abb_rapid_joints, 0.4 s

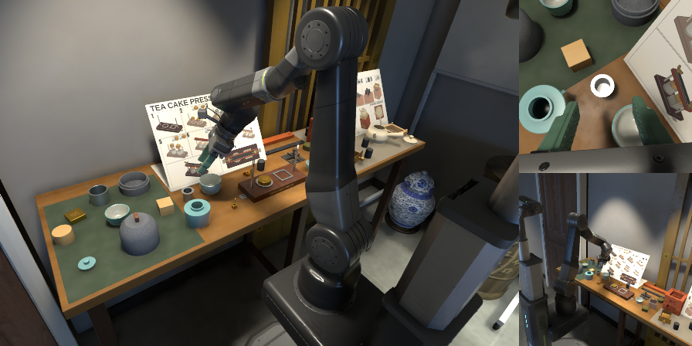R joints -9 23 94 36 48 105, 525 115 942, 25 48 -84, 89 -46 0, 56. Torso joints 378. Base. Camera -211 476 1472, 64 -52 -56, -59 -81 7
MoveAbsJ [-8.5,23.4,93.6,35.7,48.4,104.9], vmax, fine, tool0;
g_MoveTo 56.2;
Set_torso [378.0];
Set_base [0.0,0.0,0.0];

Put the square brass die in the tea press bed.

MoveAbsJ [-18.6,34.0,81.2,36.4,53.0,100.4], vmax, fine, tool0;
